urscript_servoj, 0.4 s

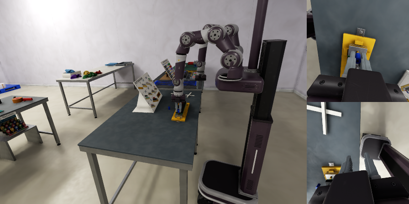R joints 16 15 55 103 1 6 53, 318 -261 122, 0 0 -100, -94 -34 0, 34. L joints -3 33 49 90 -1 8 103, 381 171 70, 0 0 -100, 99 16 0, 16. Torso joints 866. Base. Camera 29 1193 569, 45 -82 -36, -89 -46 -7
servoj([0.2725, 0.2692, 0.9655, 1.8041, 0.0130, 0.0995, 0.9337]) # right
rq_move(163) # right
servoj([-0.0558, 0.5833, 0.8600, 1.5625, -0.0091, 0.1349, 1.8012]) # left
rq_move(213) # left
set_torso([0.866])
set_base([0.000, 0.000, 0.0000])

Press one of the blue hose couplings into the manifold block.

servoj([-0.0479, 0.6131, 0.8724, 1.5419, 0.0505, 0.1043, 1.7339]) # left
rq_move(255) # left
set_base([0.000, 0.000, 0.0003])
